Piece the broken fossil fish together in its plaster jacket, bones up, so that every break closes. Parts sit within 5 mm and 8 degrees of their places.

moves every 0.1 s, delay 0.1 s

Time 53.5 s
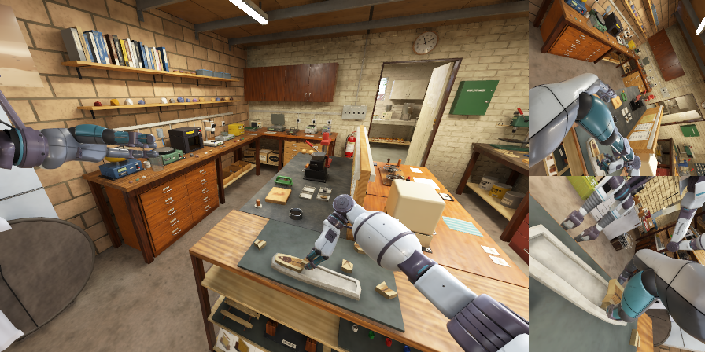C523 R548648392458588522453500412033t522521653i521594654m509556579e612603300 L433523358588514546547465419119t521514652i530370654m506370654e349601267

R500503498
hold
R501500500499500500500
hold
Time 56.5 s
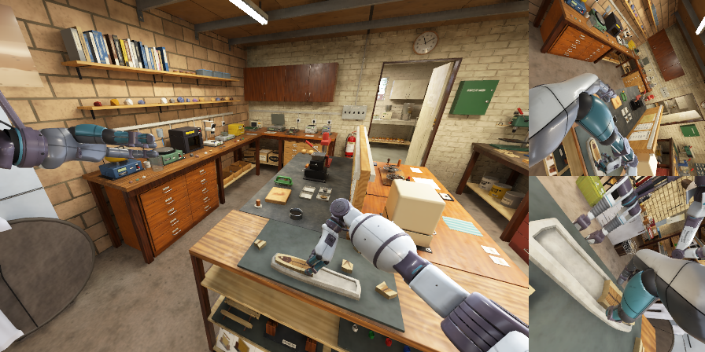C523 R548651392456587521458501409038t522518653i521597654m509556579e610603301 L433523358588514546547465419119t521514652i530370654m506370654e349601267

R511491504500514501500m500498509
R517497506500520502500m500500508
R521499508501526503500m500500506
R524500509502531503500m500501504e531510467
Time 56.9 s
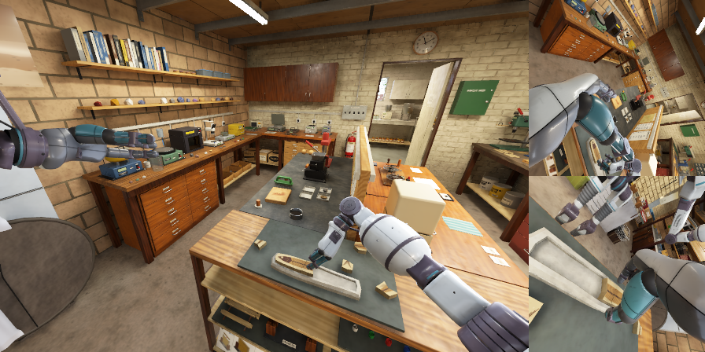C523 R553648394461587531439500421042t522515653i521601654m509554589e615604297 L433523358588514545547465419119t521514652i530370654m506370654e349601267

R525500509502534502500
R526499509503535502500
R526500510503534502500
R525500511503534502500
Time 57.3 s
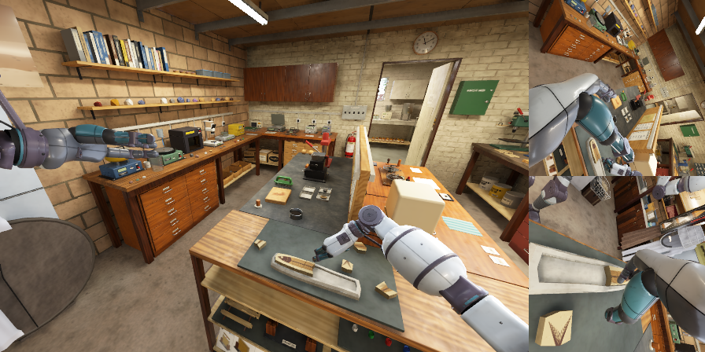C523 R564648399479585548409500459043t522514653i521601654m509555592e627608284 L433523359588514545547465419119t521514652i530370654m506370654e349601267

R524500512503534501500
R524500512504534501500
R524500512504534500500
R524500512504535500500
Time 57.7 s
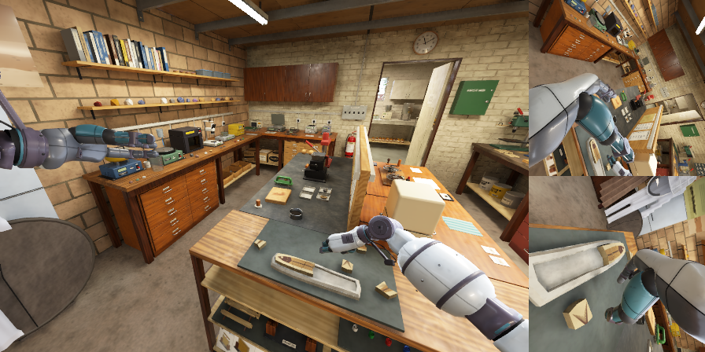C523 R576648405504584555400500507043t522514653i521601654m509555592e635610272 L433523359588514545547465419119t521514652i530370654m506370654e349601267

R523500512504534499500
R523500513503534499500
R523500514503534498500
R523500515503535498500
